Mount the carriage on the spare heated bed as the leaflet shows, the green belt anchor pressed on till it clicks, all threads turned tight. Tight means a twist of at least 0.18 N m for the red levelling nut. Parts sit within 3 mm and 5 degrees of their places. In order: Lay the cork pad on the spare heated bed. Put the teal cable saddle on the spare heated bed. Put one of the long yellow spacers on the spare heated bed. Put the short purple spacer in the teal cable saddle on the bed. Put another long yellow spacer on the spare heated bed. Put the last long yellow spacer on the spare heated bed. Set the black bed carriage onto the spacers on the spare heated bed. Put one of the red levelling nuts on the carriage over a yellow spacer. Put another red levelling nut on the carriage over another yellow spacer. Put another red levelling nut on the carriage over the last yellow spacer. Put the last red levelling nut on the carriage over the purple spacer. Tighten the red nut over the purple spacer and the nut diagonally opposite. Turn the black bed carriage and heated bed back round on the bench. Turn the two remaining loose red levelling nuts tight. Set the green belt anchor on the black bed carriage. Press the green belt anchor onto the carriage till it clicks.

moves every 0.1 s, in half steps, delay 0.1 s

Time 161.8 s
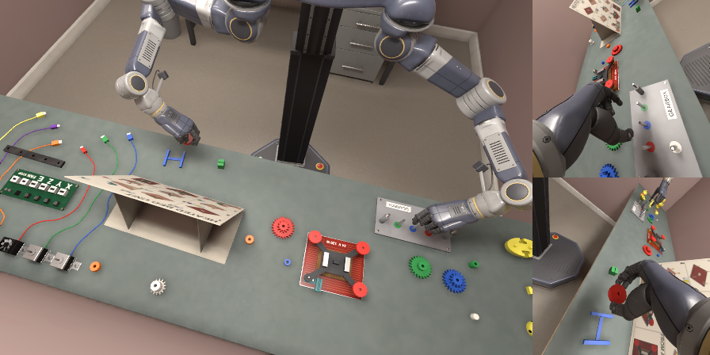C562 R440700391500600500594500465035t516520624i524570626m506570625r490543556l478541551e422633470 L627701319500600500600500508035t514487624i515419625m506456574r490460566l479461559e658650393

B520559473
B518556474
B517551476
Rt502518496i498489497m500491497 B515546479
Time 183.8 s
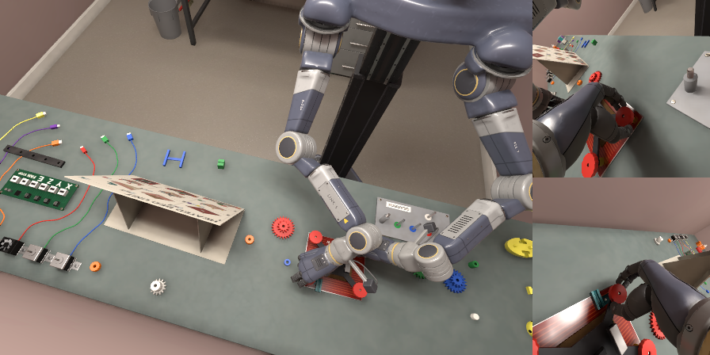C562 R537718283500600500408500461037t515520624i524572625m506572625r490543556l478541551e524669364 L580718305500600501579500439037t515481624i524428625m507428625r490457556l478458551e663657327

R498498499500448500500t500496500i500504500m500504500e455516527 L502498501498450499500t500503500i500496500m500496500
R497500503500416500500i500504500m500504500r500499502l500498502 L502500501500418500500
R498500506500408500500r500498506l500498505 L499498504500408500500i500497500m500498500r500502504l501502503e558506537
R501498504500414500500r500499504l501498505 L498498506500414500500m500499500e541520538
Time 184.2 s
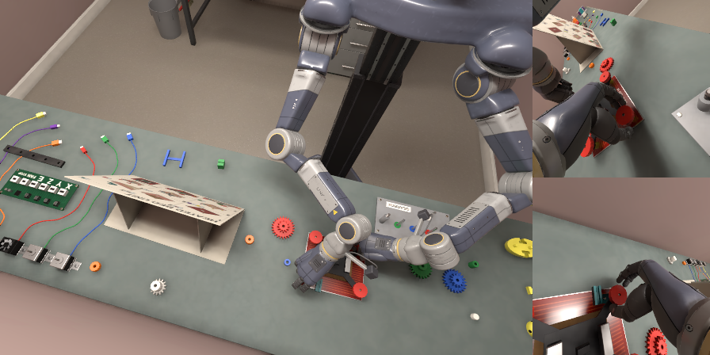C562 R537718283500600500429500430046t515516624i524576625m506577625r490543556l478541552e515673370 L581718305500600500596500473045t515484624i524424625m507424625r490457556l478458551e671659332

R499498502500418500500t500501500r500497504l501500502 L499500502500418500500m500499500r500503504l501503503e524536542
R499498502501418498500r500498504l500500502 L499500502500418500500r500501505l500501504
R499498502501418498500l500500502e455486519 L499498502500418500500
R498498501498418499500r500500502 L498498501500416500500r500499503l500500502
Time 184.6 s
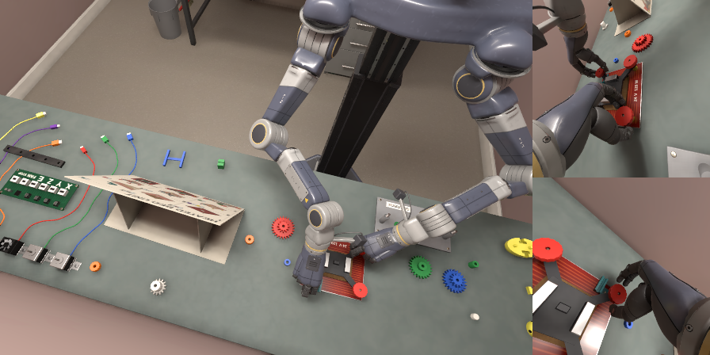C562 R537718283500600501485501401047t515516624i524578625m506578625r490540563l479539556e504676379 L581718305500600500593500536047t515485624i524423625m507423625r490460561l479461555e678664341

R498498501498418499500m501500500r500500502l500500502 L498498499500416500500r500500502l500500502
R499500502500418500500 L500498500498416499500r500500502
R498500501502418501500r500501501 L502500501499416498500r500500502l500500502
R499498502502418501500l501500501 L502502501501418498500
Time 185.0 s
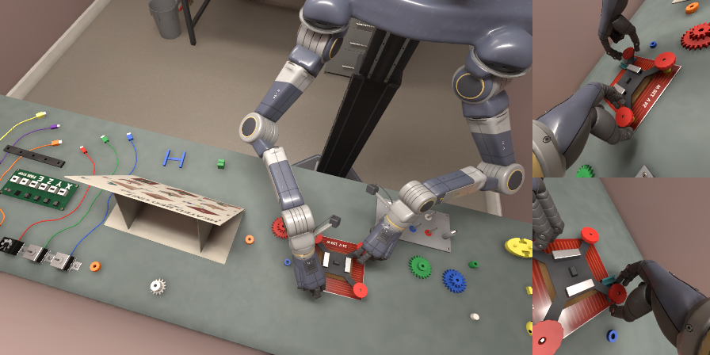C562 R537718283499600500546500411047t515516624i524578625m507578625r490539566l478539559e497671379 L580718305499600500554501584047t515485624i524423625m507423625r490460565l478461558e670679350

R499498502501418498500 L502502501501418498500e422528495
R501498502501416498500 L501502502501416498500
R502496501499432498500 L501500502501432498500
R504496501498466499500 L503500503501466498500
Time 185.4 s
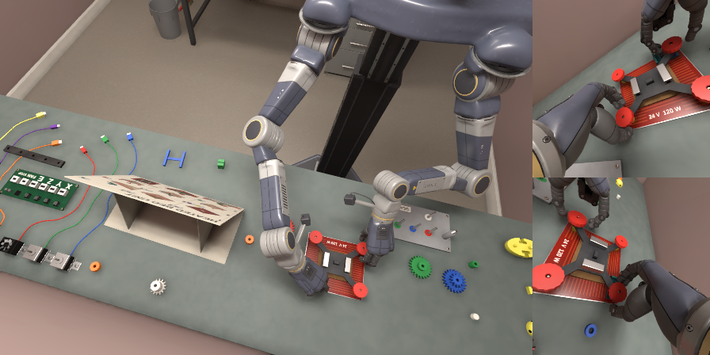C562 R536718283499600501589501455047t515516624i524578625m507578625r490540566l479539560e503662368 L580718305499600500494500600047t515485624i524423625m507423625r490460566l478461560e653686350

hold
L501500504
R499498504500500500500
hold
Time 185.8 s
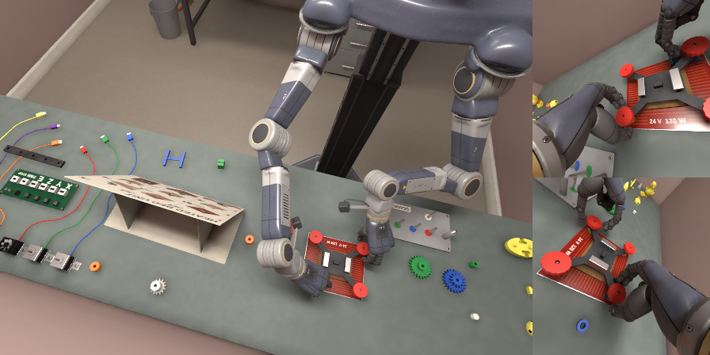C562 R537718283500600500595500469047t515516624i524578625m507578625r490540566l479539560e506659364 L580718305499600500479500598047t515485624i524423625m507423625r490460566l478461560e649687350

hold
R503500505500502500500t500505500i500495500m500495500 L502500501t500495500i500504500m500505500
L502502499500502500500
R503500505500504500500i500495500m500495500 L502500501500504500500t500495500i500504500m500505500
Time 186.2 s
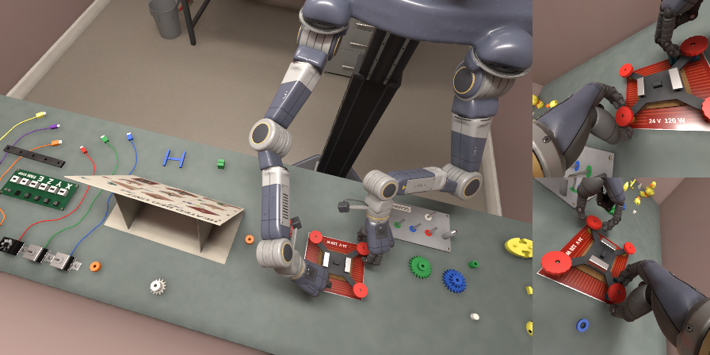C562 R537718283500600500595500469044t515517624i524576625m507577625r490540566l479539560e506659364 L580718305500600500479500598045t515484624i524423625m507424625r490460566l478461560e649687350

R501498504t500499500i500495500m500495500 L501500502500504500500t500501500i500504500m500505500
R501498504500502500500i500495500m500498500 L502500501500504500500t500501500i500504500m499500500
R499498502499504502500t500504499i499499499 L501500502500504500500i500504500
R499498502498514499500t501512498i499497499m499496498r500500498l500500498 L499498504500512500500t500499500i500499500m500501500e512494495
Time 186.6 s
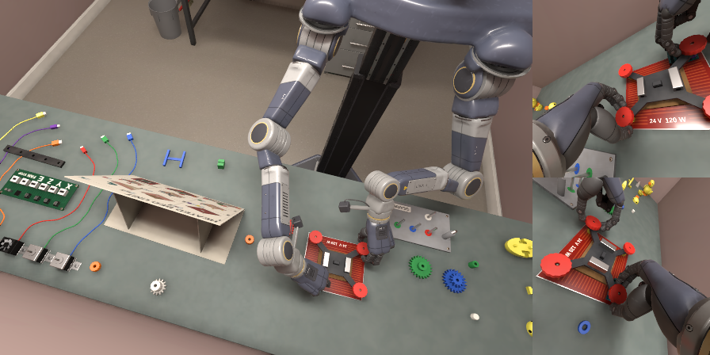C562 R537718283500600501594500467039t515518624i524571626m507572626r490540566l479539560e505660365 L580718304500600500482500598039t515483624i524429625m507428625r490460566l478461560e650687350

R499498502498528499500t501518497i499494499m499493498r500500497 L498498506500526500500t500493499i499502500m500504499r500500499l501500499
R498500501500554500500t502518497i499492499m500493498r500500497l501500497 L499498504500554500500t500489498i499504499m500506498r500500497l501500497
R501500502502578501500i499491498m500492497r500500497 L499498504500580500500e573480508
R503498503500586500500i499490498r500500497l501500497e500560554 L501498502500588500500t500490499i500505499m500506499r500500497l501500497
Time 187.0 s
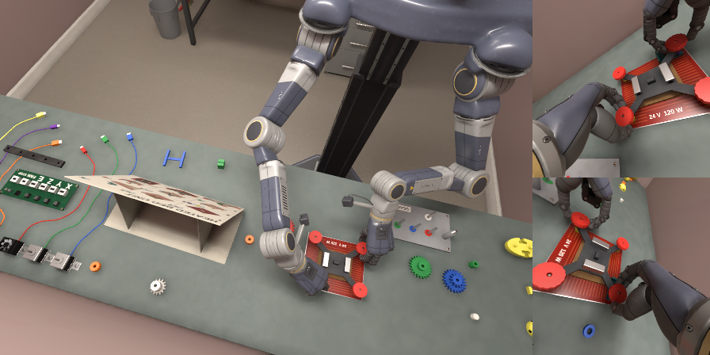C562 R537718283500600500584500445035t515522624i524572625m506572625r490540563l479539557e501665371 L580718305500600501505499600037t516480624i523428625m506429625r490460565l479461558e656686351

R503498503498588499500m500491498r500500497 L501498502499588502500t500489498i500506499m500507498r500500497
R501498502500590500500t502517496r500500497l500500498 L502498501499588502500t500487498i499507499l500500498e568438473
R501498502500588500500r500500497l500500498 L501500502500588500500t500485497i499508498m500508497r500500497l500500498
R501498502500588500500 L501500502500586500500l500500498
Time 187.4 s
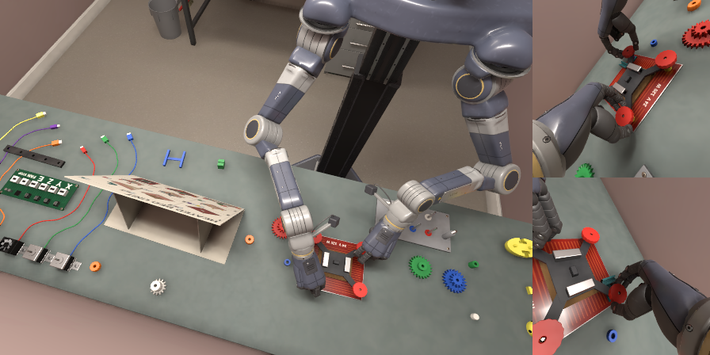C562 R537718283500600500532500405035t514521624i525571625m506572625r491540560l479539554e501675381 L580718305500600500566500575036t516480624i524429625m506429625r491460561l479461555e672676348

R501498502500586500500i498491498r499501498l500501498 L502500501502584501500t500485497r500499497l500499498
R502498501499582502500 L502498501502582501500l500499498
R500498500501582502500 L502498501499582502500
R499498502502584501500t503517496r500501499l500501499 L500498500499584502500r499499498l500499499
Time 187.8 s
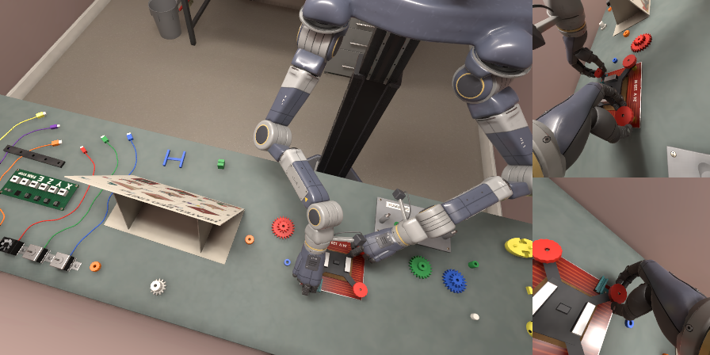C562 R537718283500600500469500405035t514521624i524571625m506571626r490541557l479540552e510679379 L580718305501600500598499520035t516479624i524429625m506429625r491459558l479460552e677661338

R499498502500588500500 L498498499500586500500
R499498502499594502500 L498498501500594500500
R499498502501584502500t503518496r500502499l500501500 L498498501502584501500m500508498r500498499l500499499
R501498502502546501500 L498496501502546501500
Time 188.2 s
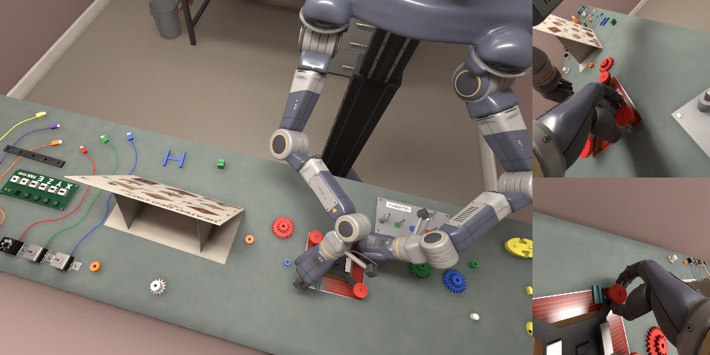C562 R537718283500600499413500451035t515521624i524571625m506571625r490542556l478541551e526672366 L581718305500600500586500449035t516479624i524429625m506429625r490458556l478459551e664658328

R501498504500514500500 L497496503500514500500
R501498504500502500500
hold
L499498504
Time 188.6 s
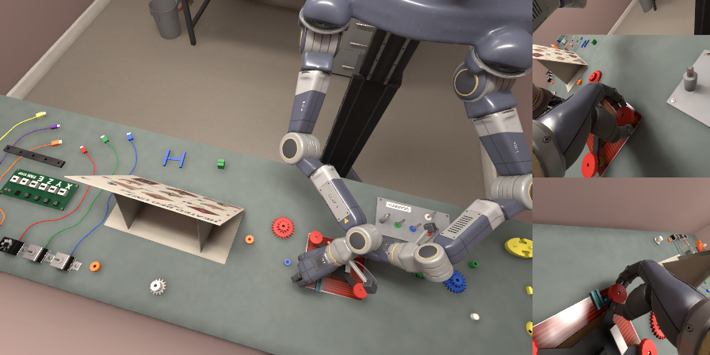C562 R537718283500600500407500463035t515521624i524571625m506571626r490543556l478542551e527671365 L580718305500600500579500439035t516480624i524429625m506429625r490457556l478458550e662657327

Rt501511498i499495499m500495498 Lt499491498i499505499m500505498
R499498504500498500500t500502500i500499500m500499500 L499498504500498500500t500498500i500501500m500501500
R499498502500494500500t500499500i500501500m500501500 L499498502500494500500t500501500i500499500m500499500e502496499
R500498500500486500500t500497500i500502500m500502500e485500502 L501498502500488500500t500502500i500497500m500497500e510496501
R500498500500468500500t500497500i500503500m500503500 L501498502500468500500t500503500i500496500m500496500
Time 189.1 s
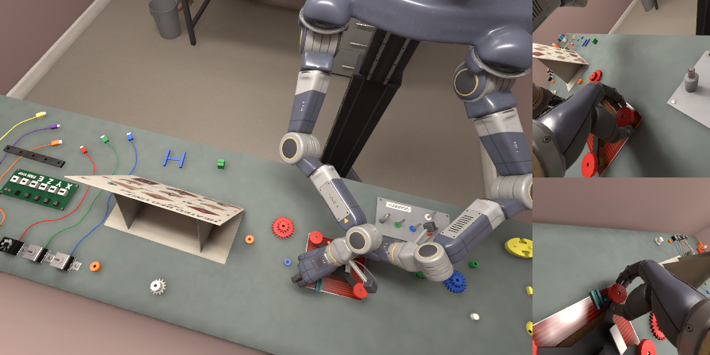C562 R537718283500600500408500461038t515520624i524573626m506572626r490543556l478542551e527672365 L580718305500600500580500440038t516481624i524429625m506429625r490457556l478458550e663657327

R498498499500434500500t500496500i500505500m500505500r500499501l500499501 L502498501500434500500t500503500i500496500m500496500
R498498501500412500500i500504500r500499502l500500503 L499498502500412500500t500502500m500496500r500501502l500501501e560510539
R498498506500410500500t500499500r500498506l500499504 L499498504500410500500i500498500r500504504l501502505
R499498504501416498500r500499504l501497504 L499498504500416500500r500501505l500501504e534528543
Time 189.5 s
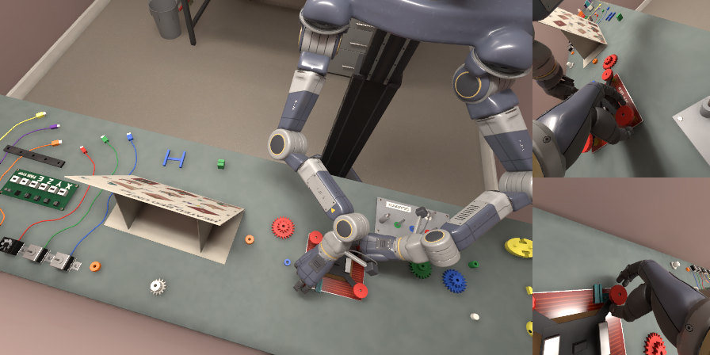C562 R537718283499600500434500425047t515516624i524577626m506578626r490542557l478541552e517677372 L581718305500600500598500480046t516484624i524424625m506424625r490457556l478458551e673659333

R499500502501418498500r500497504l501498504e452506532 L499500504500418500500r500501503l501502504
R498500501498418499500r500498503l501499504 L499500502500418500500t499500500r500499504l501501504e501548540
R498498501498418499500r500499503l500500502 L500500500500416500500l501501504
R498498501500414500500l500500502 L498498499500412500500i500499500r500500503
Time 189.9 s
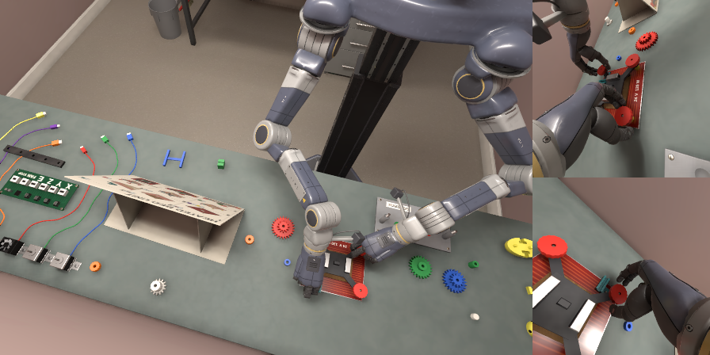C562 R537718283500600500492500400047t515516624i524578626m506578626r490539563l479539558e507679380 L581718305500600500591500542047t515485624i524423625m506422625r490459562l479461556e678666342

R497498503500412500500r500501501 L500498500498410499500
R498498501500410500500r500501501 L500498500499410498500r500500502l500500501e433562525
R498500501500410500500r500501501 L502500501501410498500r500501501
R499500502501414498500r500500501 L502502501501412498500r500501501e419534498
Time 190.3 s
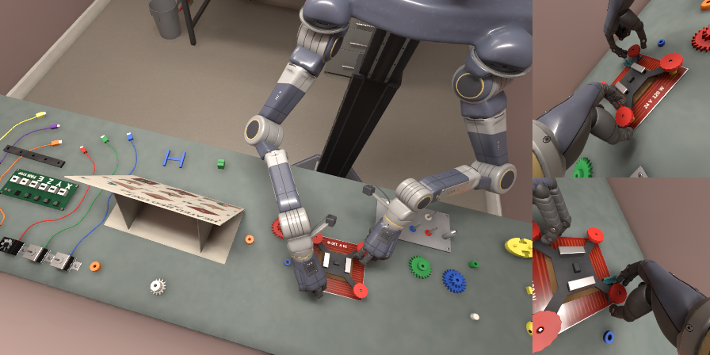C562 R537718283499600500555501416047t515516624i524578626m506578626r490540565l478539560e501673378 L580718305499600500545500589047t515485624i524422625m506422625r490459565l479461559e667681351

R501498502501418498500 L501502502501416498500
R504496501500426500500 L503502503501428498500
R504494501498456499500 L503502505501458498500
R503496503 L501500504501486498500
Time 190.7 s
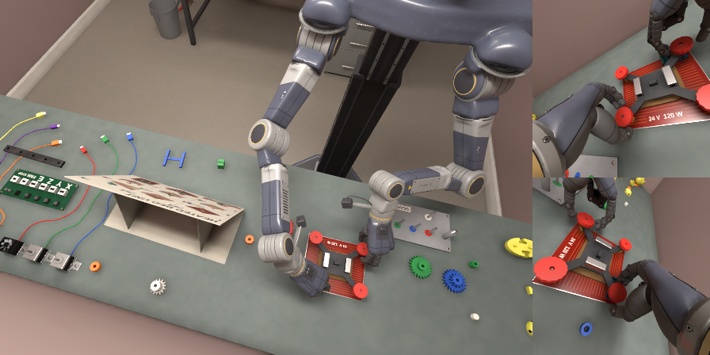C562 R537718283500600501593501463047t515516624i524578626m506578626r490540566l478539560e506662365 L580718305499600500485500599047t515485624i524422625m506422625r490460566l479461560e651687351

hold
hold
hold
Rt500501500i500499500m500498499 L502500501t500499500m500501500
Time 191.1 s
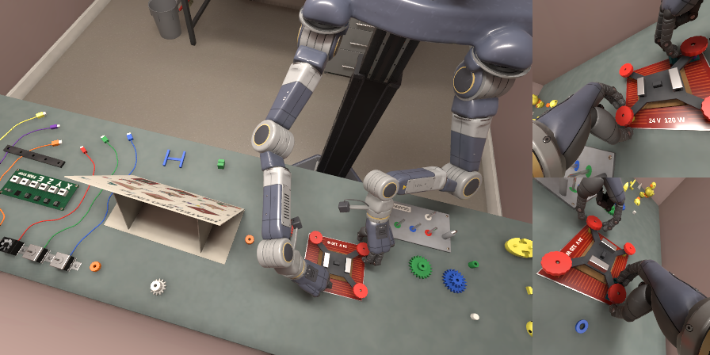C562 R537718283500600500595500469047t515516624i524578626m506578626r490540566l478539560e507661364 L580718305499600500479500598047t515485624i524422625m506422625r490460566l479461560e649687350

R501500504t500505500i500495500m500494499 L502500499t500495500i500505500m500505500
R500498506500502500500 L502502499500502500500
R500498506500504500500t500505500i500494500m500495500 L502500501500504500500t500495500m500505500
R501500504500504500500t500504500i500494500m500499500 L501500502500504500500t500501500i500504500m500505500
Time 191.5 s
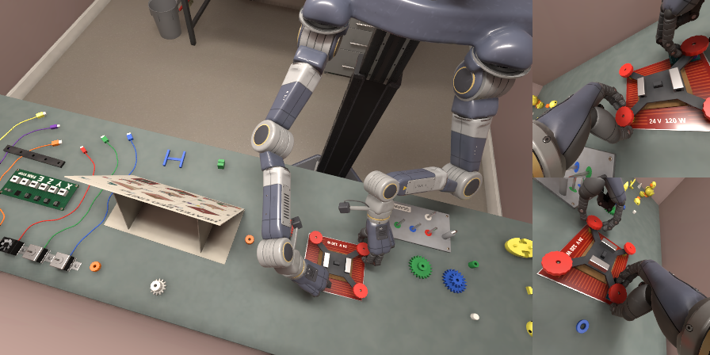C562 R537718283500600500595500468040t515519624i524574626m506574625r490540566l478539560e507661364 L581718304499600500480500598040t515482624i524426625m506426625r490460566l479461560e649687350

R499500502t500501500i500499500 Lt500501500i500504500m500505500
R499500502500504500500t501507499i499497499m500497499r500501499l501500499 L499498502500504500500m500499500
R499498504500514500500t502514497i499494498m500493498r500500497l501500497 L499498504500514500500t500495499i499500500m500502499e512494495
R499498504500528500500t502517496i499492498m500492498 L498500506500528500500t501488498i499503499m500505498r500500498l500499498
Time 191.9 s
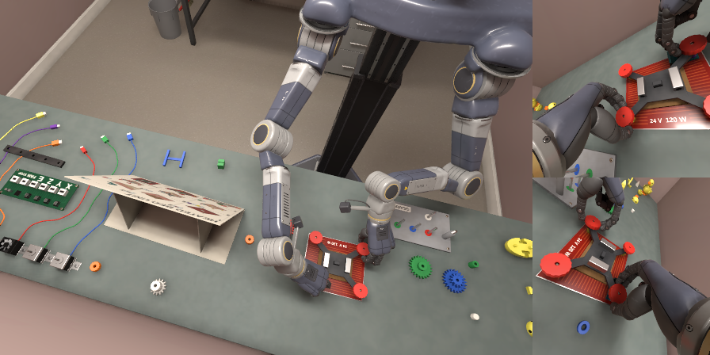C562 R537718283500600500594500466038t515520625i524572626m506573625r490540565l479539560e507662365 L581718304499600500482500598039t515483625i524429625m506429626r490460566l479461560e650687350

R497500503499556502500i499491498r500500497l501500497 L499500504500556500500t501484497i499506499m500508498r500500497l501500497
R501500504499580502500t502517496i498490498m499491498r500500497e486556558 L499498504500582500500i499507499r500500497l501500497e573480508
R503498503500590500500l500500498e511566557 L499498504500592500500t500485497i499508498m500509497r500500497l501499497
R501498502501594498500r500500497l500500498 L499498502500592500500t500484497i499509498r500500497l501500497
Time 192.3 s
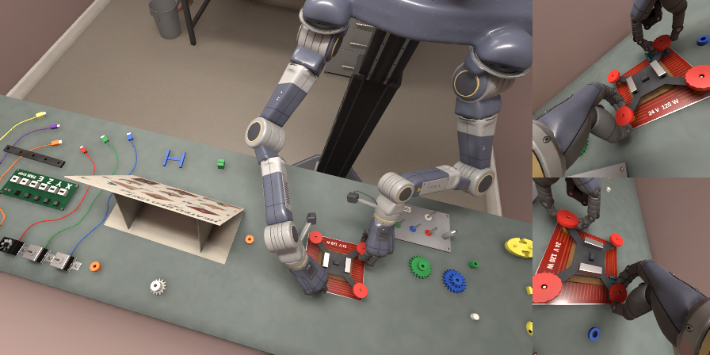C562 R537718283499600500573501432035t515522624i524572625m506572625r491540561l480539556e502671375 L580718305500600500523500597036t516479624i523428625m506429625r490460563l479461557e661685352

R500498500500594500500l500500498 L501498502499592502500r500500497l500500498e569434469
R499498502500592500500 L501500502499592502500r500500497l500500498
R499498502498590499500t501517496r499501498l500501498 L501500502500590500500r500499497l500500498
R499498502500586500500 L501498502500584500500
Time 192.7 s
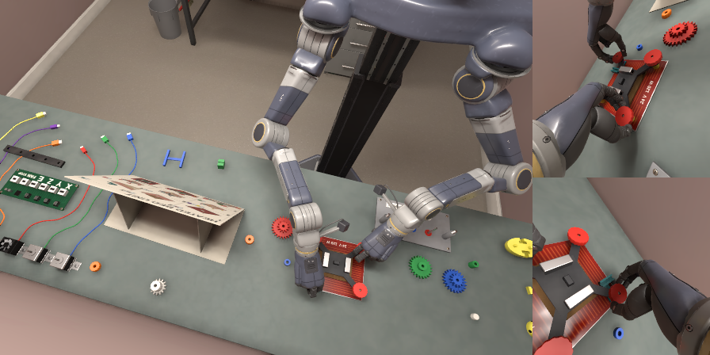C562 R537718283500600500512500401035t515522624i524572625m506572625r491540559l479539554e508680382 L580718305500600500580500559035t515479624i523429625m506429625r491460559l479460554e676671346

R500498500500584500500 L502500501500582500500l500499499
R500498500499584502500i499491498r500501499l500501499 L502500501500584500500r499499499l500499499
R499498502499586502500 L500498500500586500500
R498498501500592500500 L500498500502592501500
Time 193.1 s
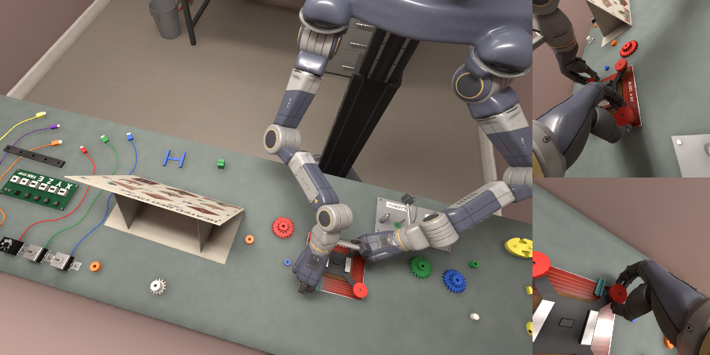C562 R537718283500600500450500413035t515521624i524571625m506571625r490541557l479540552e517681377 L581718305500600499600500500035t515479624i523429625m506429625r490459557l479460552e676660336

R498498499500596500500r500502499l500501499 L499498502502598501500r500499499l500499499
R499498502500570500500 L497498503500572500500
R499498502500530500500 L497498503500530500500
hold
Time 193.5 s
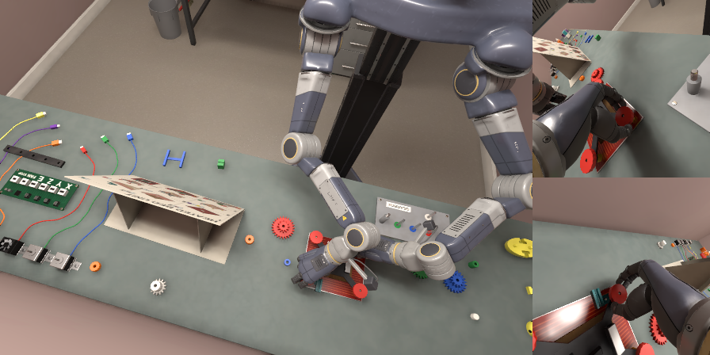C562 R537718283500600500408500460035t514521624i524571625m505571625r490543556l478542551e529674367 L581718304500600500581500441035t515479624i523429625m506429625r490458556l478459551e663658328

hold
hold
hold
L498496506
R497496503
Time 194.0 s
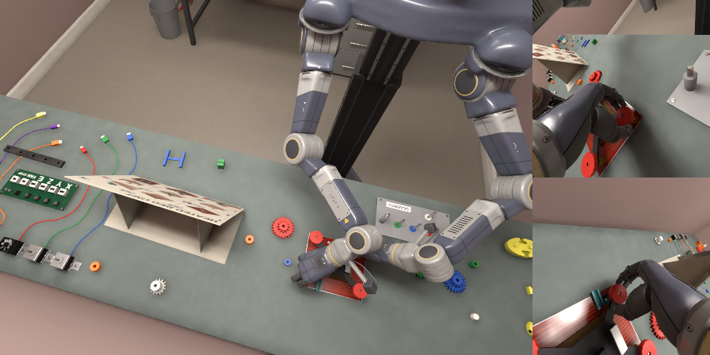C562 R537718283500600500407500462035t514521624i524571625m505571625r490543556l478542551e530673366 L580718305500600500579500439035t516480624i523429625m506429625r490458556l478459551e662658327

hold
hold
Rt502516497i499493499m501493498 Lt499485497i500507499m500508498r500499500
R499496502500496500500t501507499i500497500m500497499 L499496504500496500500t500493499i500503499m500503499
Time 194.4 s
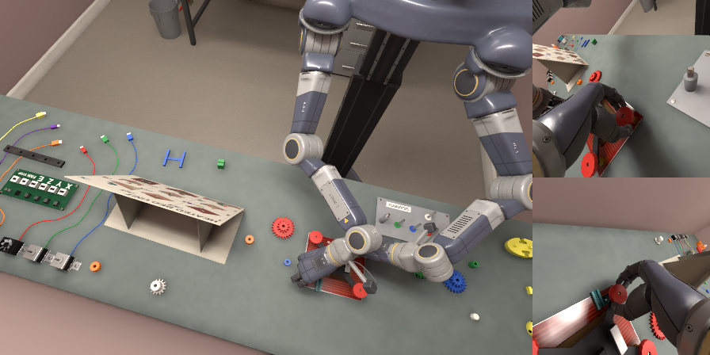C562 R537718283500600500407500462035t514521624i524571625m505571625r490543556l478542551e530673366 L580718305500600500579500439035t515480624i523429625m506429625r490458556l478459551e662658327

R499496502500488500500t500499500i500501500m499500500 L499496504500490500500t500501500i500499500m500499500r500501500
R498498501500476500500t500498500i500502500m499502500 L499496502500478500500t501502500i499498500m500499500r500501500e519500507
R498498501500446500500t499498500i500503500m500503500e456524531 L501498502500444500500t501503500i499497500m500498500
R499498502500416500500t499497500i500504500m500504500 L501498502498414499500t501503500i500496500m500496500
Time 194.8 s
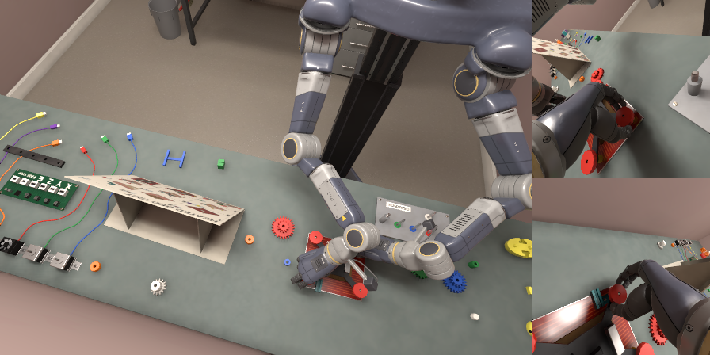C562 R537718283500600500414500449040t515518624i524573625m505573625r490543556l478542551e525676370 L580718305500600500587500451040t515482624i523427625m506427625r490458556l478459551e668658330

R499498504500408500500m500504500 L499498502498408499500t500503500i500497500
R499498504498410499500m500502500 L499498504500412500500e538526544
R499500504499414498500t500499500i500501500m501502500r500499502l500499501 L499500504502414501500i500499500m500498500r500500503l500500503e521538545
R499500502501416498500t501500500i500501500m501501500r500498506l501498505 L498500501500416500500i500499500r500501503l500501503
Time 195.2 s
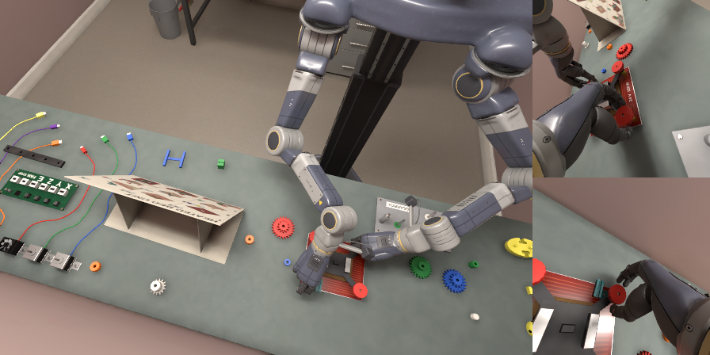C562 R537718283499600500458500409046t514516624i524576625m505577625r490543556l478542551e516681378 L581718305501600500600499508046t515485624i523424625m506424625r490458556l478459551e676662338

R499500502500416500500i500501500r500499505l500498504 L498498499500416500500t500499500r500501507l501502506
R498498501500412500500r500499503l500500504e459480499 L500498500500412500500l500501503
R497500503500408500500r500498503l501499504 L500498500498408499500l500500503
R498498501501408498500r500498503l501499504 L500500500498406499500r500500502l500500502
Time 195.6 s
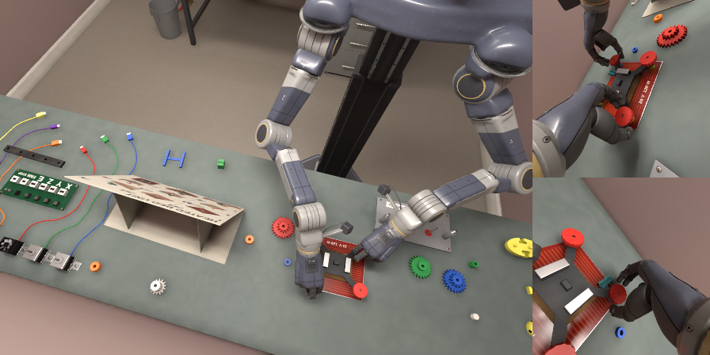C562 R537718283499600501522501402047t515516624i524577625m506578625r490541561l478540555e508680381 L580718305500600501574500567047t515484624i523423625m506422626r490459563l478460556e675673347

R499498502501408498500r500499503 L502500501501406498500r500500502
R499498502501410498500 L502500501501408498500i500499500e415536499
R499500502500414500500r500501501 L501502502501412498500r500500501l501500501
R502496501498426499500r500501501 L501502502501426498500
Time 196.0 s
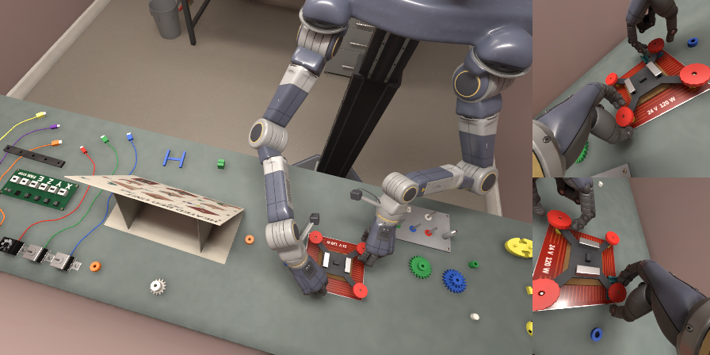C562 R536718283499600501579501439047t515516624i524577625m506578625r490539565l479539559e505670372 L580717305499600500513500599046t515484624i523423625m506422626r490459565l478460558e658686352

R504496501499458498500 L503502505501460496500
hold
R501498504
L499498502500500500500
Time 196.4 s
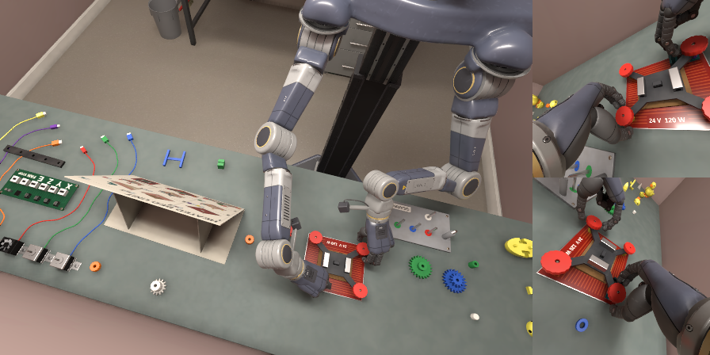C562 R537718283500600500595500469047t515516624i524577625m506578625r490540566l479539559e509662364 L580718305500600500479500598047t515484624i523422625m506422626r490459566l479460559e649687350

hold
hold
hold
L501500502
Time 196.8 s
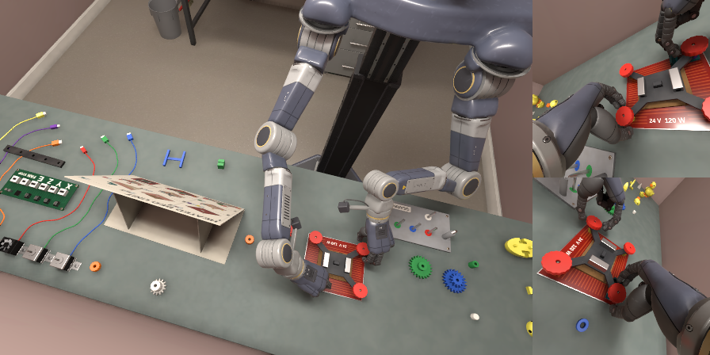C562 R536718283500600500595500469047t515516624i524577625m506578625r490540566l479539559e509662364 L580718305500600500479500598047t515484624i523422625m506422626r490459566l479460559e649687350

R503498505
L502500501
hold
hold
Rt500502500i500498500m500498500 Lt500498500i500501500m500502500
